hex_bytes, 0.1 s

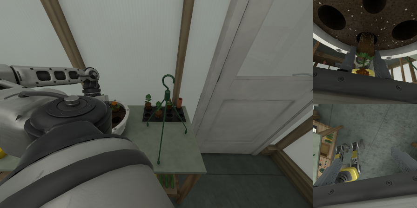R 434 8 -168, 0 100 0, 57 0 -82, 110. L -262 358 318, 11 86 -49, 98 0 22, 37. Base. Head 55 38. Camera 1325, 0 62 79, 100 0 0

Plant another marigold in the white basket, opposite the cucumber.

80080080080080080000082D7FD84E800800800AE4800800800800800
